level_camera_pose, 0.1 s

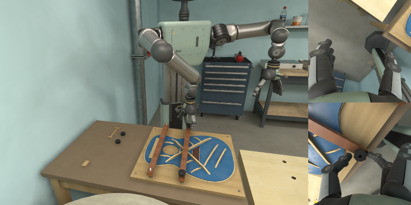R 201 592 977, 0 100 -1, -36 1 93, 38, tips 0 -29 145, 23 99 132, 0 27 147, -23 103 129. L 645 395 982, 0 100 1, -98 1 -17, 126, tips 0 76 145, 23 -74 147, 0 -74 147, -23 -74 147. Base. Camera 670, -1 41 91, 100 3 0
R550648494500600499464501593038t500500500i500500500m500500500r500500500 L661599496500600501402501483126t500500500i500500500m500500500r500500500 B500500500

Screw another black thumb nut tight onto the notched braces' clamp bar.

R550648494500600500426500568038t500499500i500503498
